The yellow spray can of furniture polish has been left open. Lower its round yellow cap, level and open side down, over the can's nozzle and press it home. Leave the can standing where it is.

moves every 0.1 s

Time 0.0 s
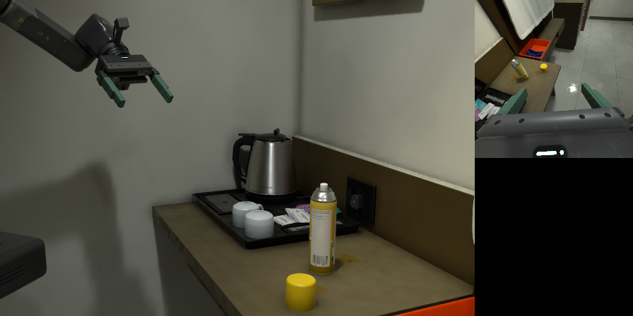C512 R454533525555560442427501432110e363451508

hold
R503499496
R509499491500499501500
R518498483501497502500
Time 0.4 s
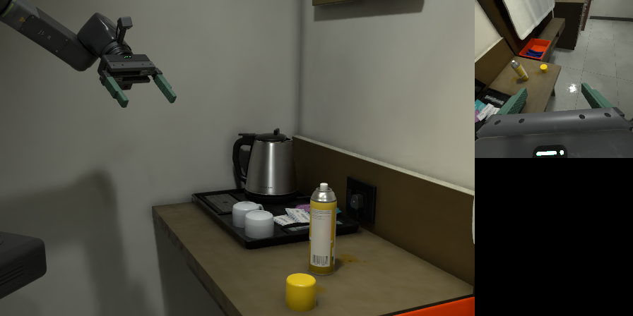C512 R457533522555561443428500431110e364451508

R527497475501495502500
R534498469502494503500
R538500466502493504500
R540503466502491504500
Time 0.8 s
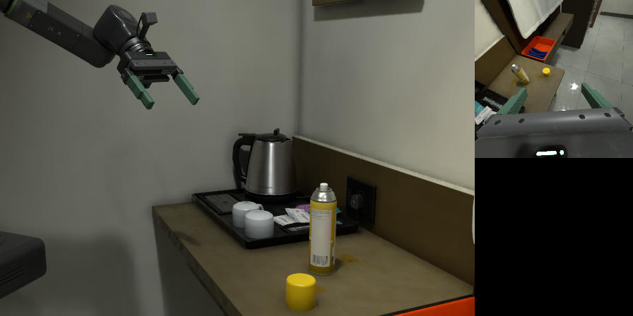C512 R472533508556566450435498424110e365451507

R540507466502490504500
R540512467503490505500
R539517469503489505500
R538521471502489505500
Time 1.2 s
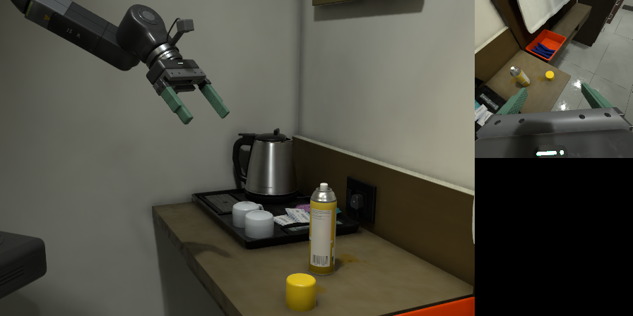C512 R489539493558572462448497415110e374452507

R537526473502489506500
R535532476503489506500
R533536479503489505500
R530540483503489505500
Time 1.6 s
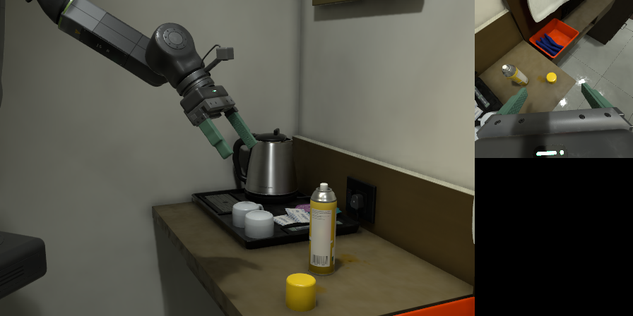C512 R504554483556579475463497407110e393456506

R527544486503489505500
R523546489502490505500
R520548491502491505500
R518549494502492504500
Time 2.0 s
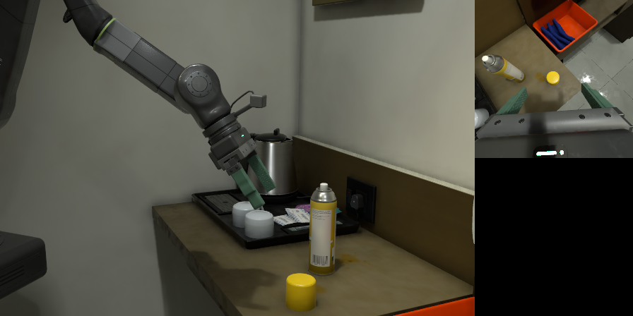C512 R515575478553584487477499403110e413465503

R516550496502493504500
R514548498501495503500
R512544499
R508535500500499500500
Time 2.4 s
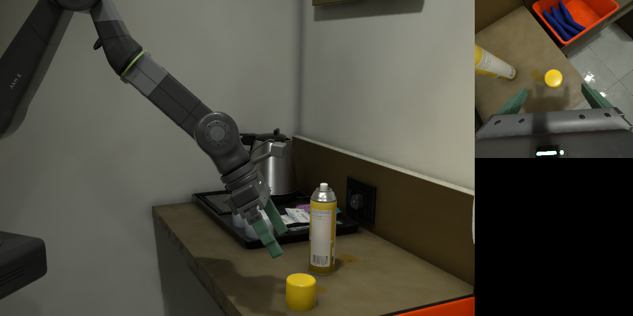C512 R521596477550586491483500401110e429477500

R505524500
R503512499
R500504500
hold
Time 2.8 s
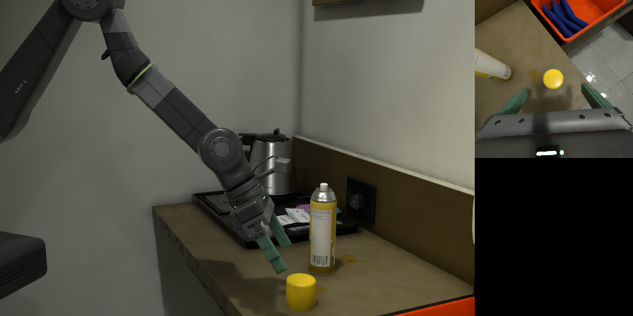C512 R522601476551586491483500401110e434481500

hold
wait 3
R499498500
hold
hold
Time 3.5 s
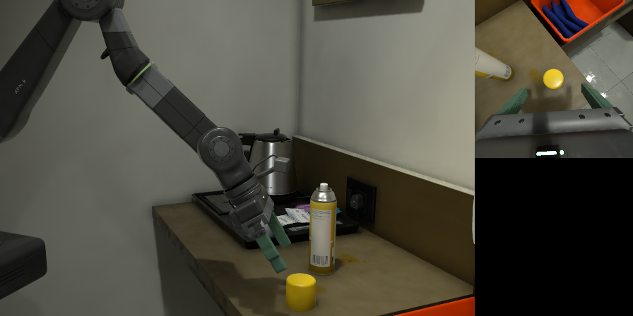C512 R522601476551586491483500401110e434481500

R500501500500500500471
R503507500
R508514499
R513522499
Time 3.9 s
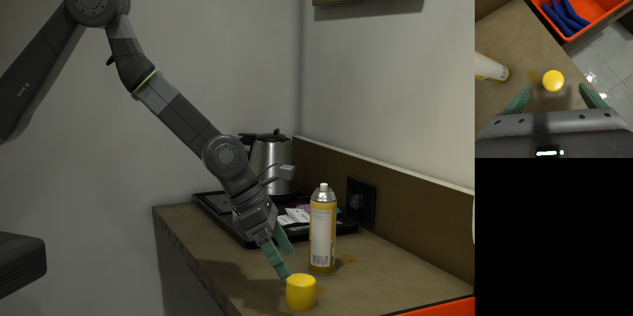C512 R525605476551586491483500401089e437484500

R516527498
R516529498
R515527498500500500486
R511520498
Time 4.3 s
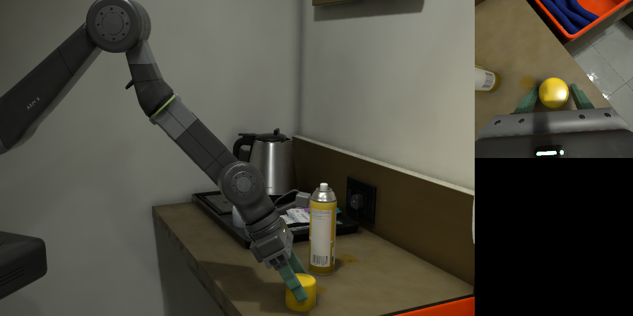C512 R532618475550586491483500401067e446495499

R507513499
R503505500
R500501500
hold
R499499500500500500483
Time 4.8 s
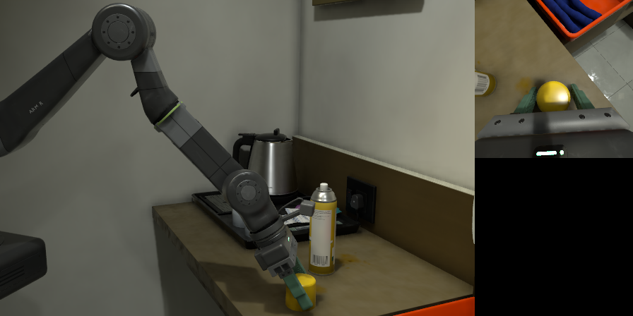C512 R533620475550586491483500401067e448498498

hold
hold
hold
hold
hold
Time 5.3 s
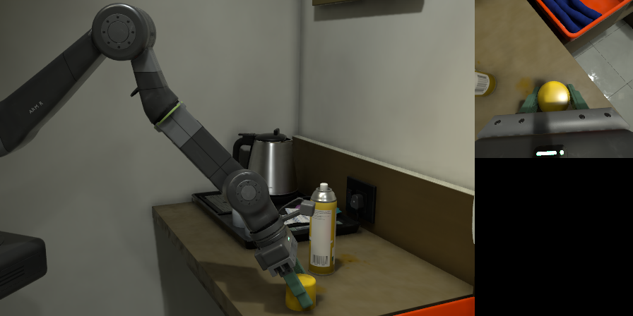C512 R533620475550586491484500401053e448498498

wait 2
R499492500
R500483500
R499473501
R499464502
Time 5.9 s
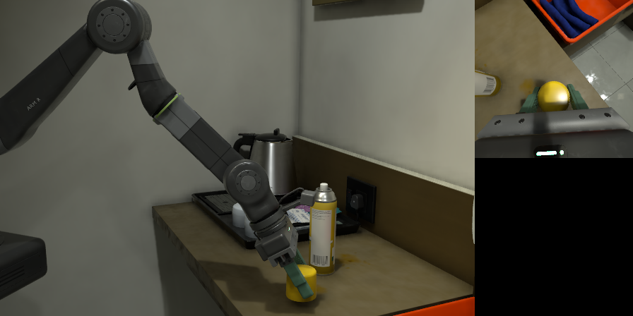C512 R534614475550586491484500401053e445494499

R500456504500501500500
R502452505500502500500
R502451507500503500500
R503451508
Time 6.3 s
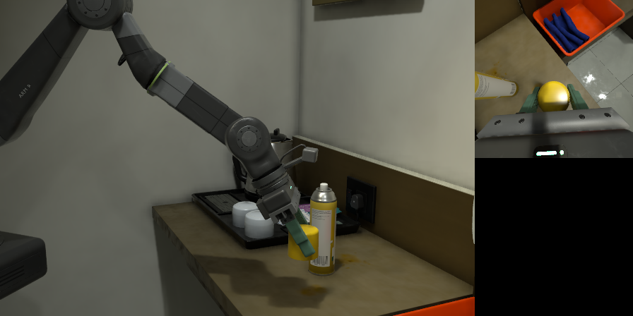C512 R534594477550586490481500402053e436483501

R503452509500502500500
R503453510500502500500
R504457512500502500500
R504464512
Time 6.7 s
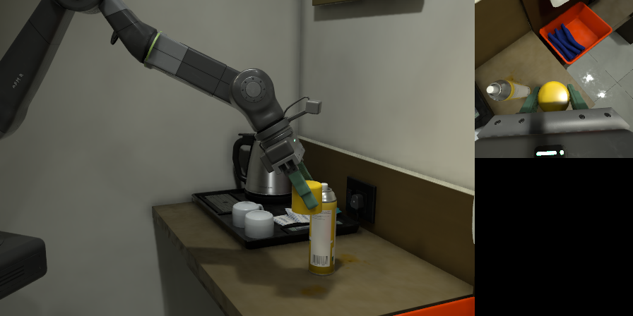C512 R536573481550586489478500402053e429476504

R503475510
R502484507
R501492504
R500497502
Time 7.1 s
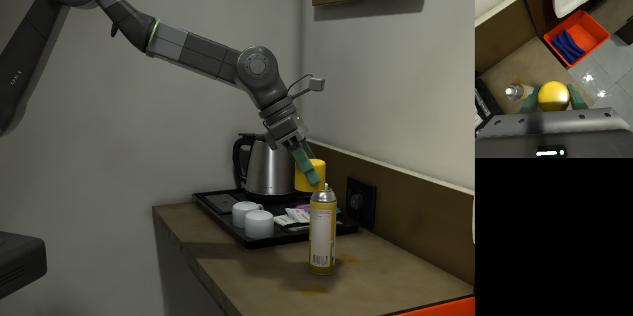C512 R538566484550586488478500403053e427475505

hold
hold
R502500508
R506500518
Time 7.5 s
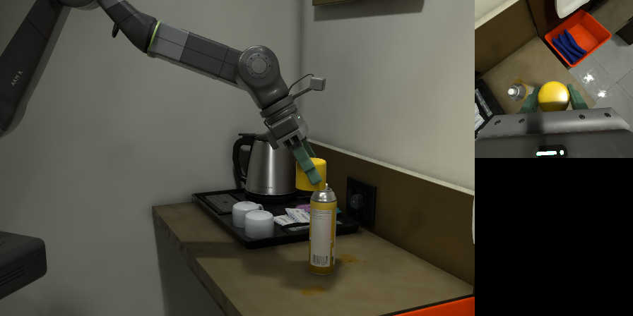C512 R539566487550586489478500403053e427475506

R510500529
R513499536
R515499540
R515501540
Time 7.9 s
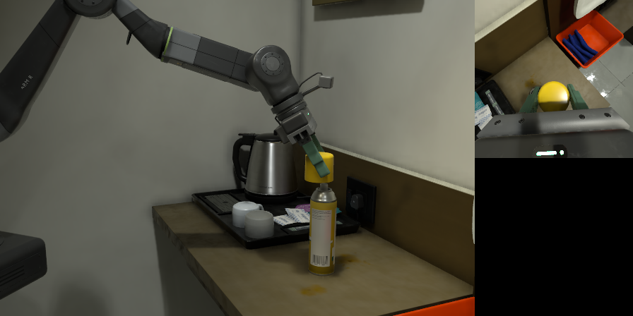C512 R546566503550586488478500403053e431479512

R512509535
R509517527500500499490
R505520514
R501519505
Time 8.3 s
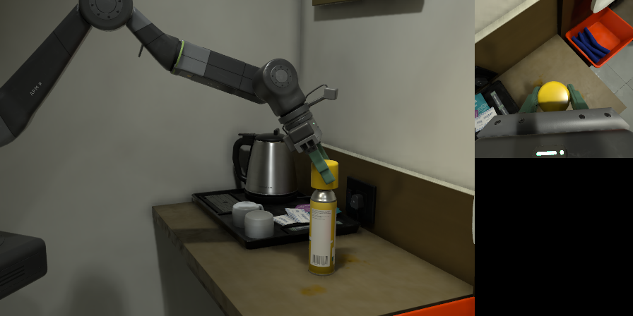C512 R550574512550586488477500403054e436484518

R498515500501500500500
R498511499
R499509499
R499509499
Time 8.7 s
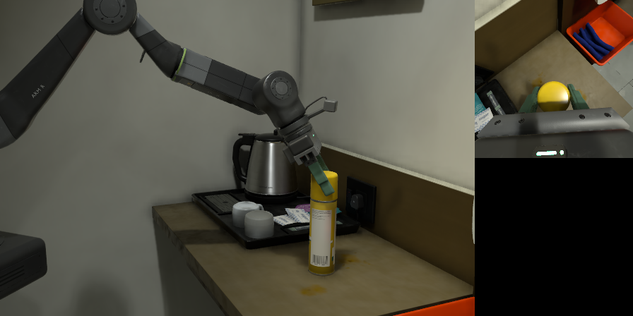C512 R550579512550586489478500403055e438487519

R499508500
R499511500
R499514500
R499516500
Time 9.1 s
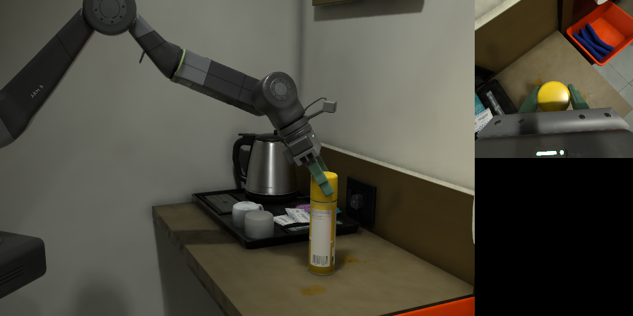C512 R550579512551585489478500403055e438487519

R499517500
hold
R499514500
R499509500
R499504500
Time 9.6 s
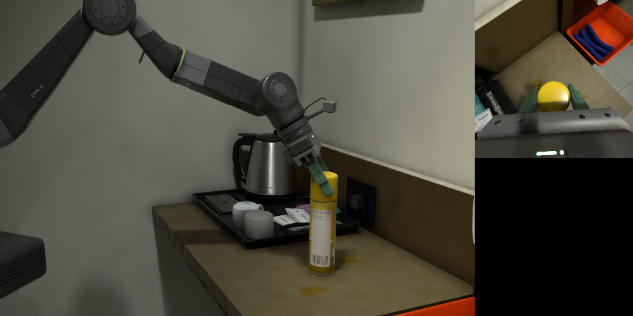C512 R550579512551585489478500403055e438487519

R499500500
R498497500
R498495500
R498494500
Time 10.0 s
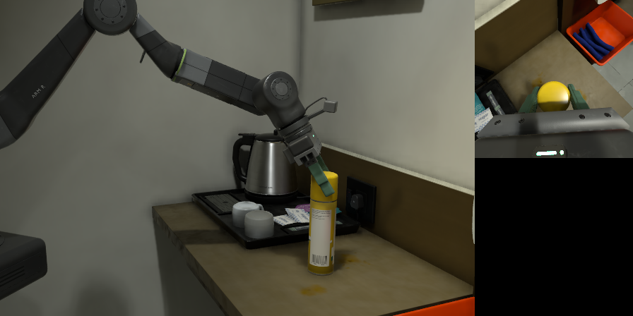C512 R550579512550586489477500403055e438487519

hold
hold
hold
R499501500
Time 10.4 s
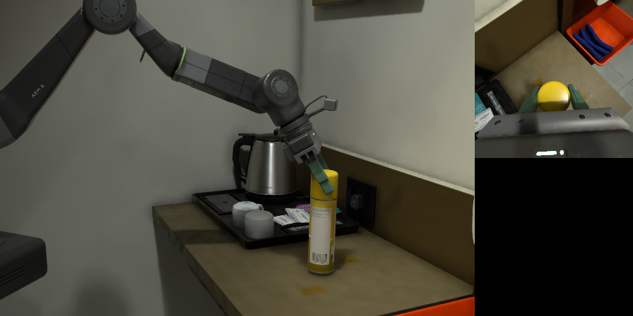C512 R550578512550586489477500403055e437486519

R499503500500500500530
R498502500
R498500499
hold
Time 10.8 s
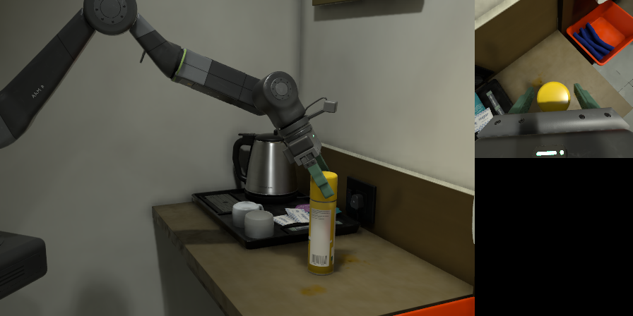C512 R550579512550586489477500403085e438487519

hold
hold
R498498500500500500525
R494489501
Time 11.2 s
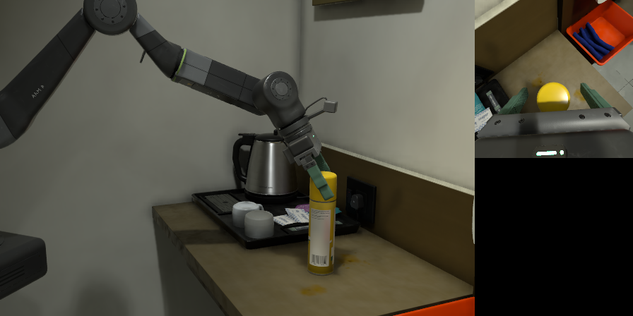C512 R549578512550586489477500403110e438487519

R488478502
R482466503
R478458504
R477457504
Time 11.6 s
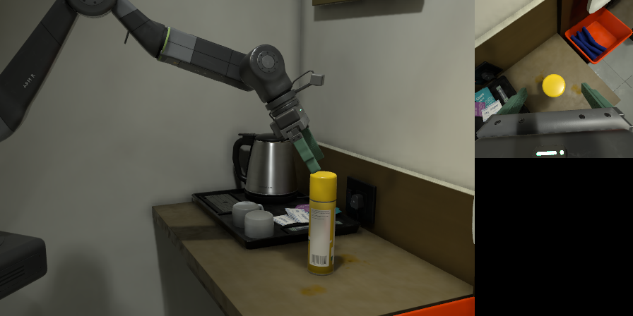C512 R542563514550586489478500403110e429478518

R479460504
R484470503
R490480502
R495491500
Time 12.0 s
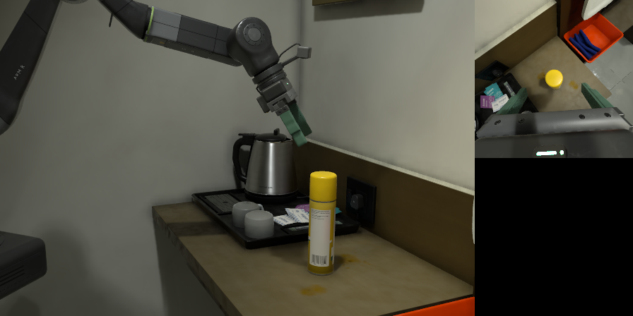C512 R536552515550586489478500403110e420471518

R498497500
hold
hold
hold
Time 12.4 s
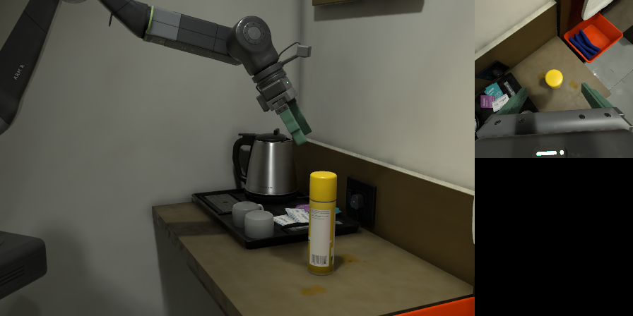C512 R536552516550586489477500403110e420471518

hold
hold
hold
hold
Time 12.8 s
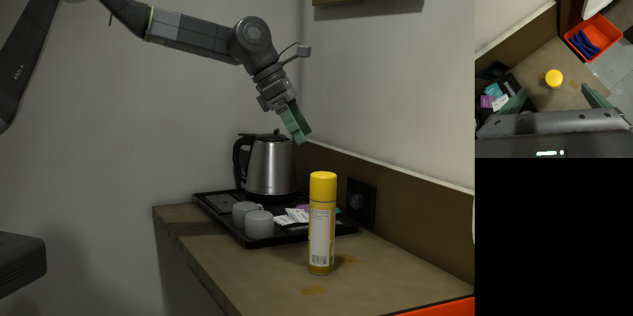C512 R536552516550586489478500403110e420471518

hold
hold
hold
hold
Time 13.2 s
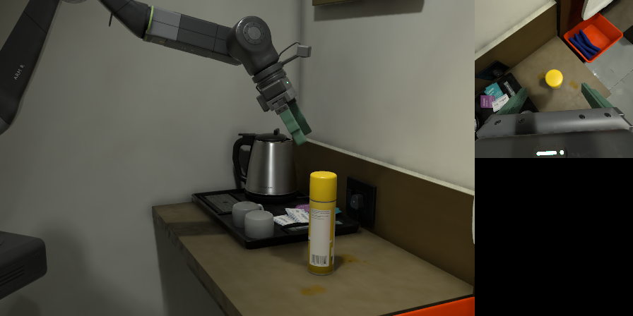C512 R536552516550586489478500403110e420471518

done
